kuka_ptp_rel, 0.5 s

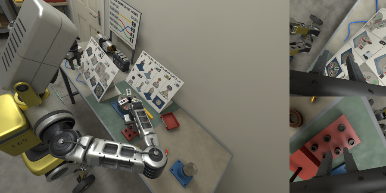R joints 101 57 -115 118 -92 73 -4, 380 -230 54, 0 0 -100, -90 43 1, 27. L joints 109 73 -88 130 108 -102 -10, 309 270 213, 0 0 -100, 94 35 0, 43. Torso joints 427. Base. Camera 54 -445 820, 57 33 -75, 69 -69 21

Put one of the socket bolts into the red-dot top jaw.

R: PTP_REL {A1 -0.62, A2 -0.12, A3 -0.35, A4 -0.21, A5 -0.64, A6 -0.66, A7 0.07}
R: GRIP(0.0)
L: PTP_REL {A1 0.03, A2 -0.09, A3 0.02, A4 -0.03, A5 0.05, A6 -0.03, A7 0.07}
